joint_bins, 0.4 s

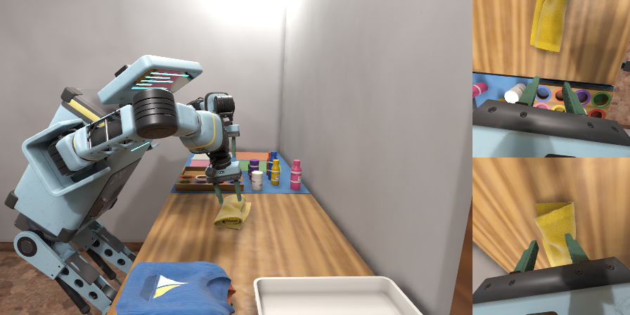R joints 151 25 -117 110 -83 60 -6, 512 -72 85, 22 11 -97, -97 6 -22, 54. L joints 144 49 -92 115 106 -87 -25, 473 185 180, 10 -14 -99, -99 3 -11, 45. Torso joints 304. Base. Camera 610 -1082 455, -8 97 -22, 100 8 2

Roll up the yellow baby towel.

125 128 130 123 136 131 121 124 113 98 117 114 110 146 140 112 129 128 128 128
